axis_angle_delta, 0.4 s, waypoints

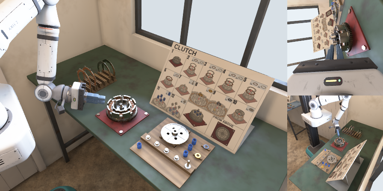R 454 29 92, 82 -54 -21, -17 12 -98, 8. Camera 188 -643 672, 45 64 -62, 82 -57 1

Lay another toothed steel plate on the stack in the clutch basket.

position: 0.8 1.5 4.7; rotation: 0.72 0.45 -0.53 22.6; gripper: 1.8
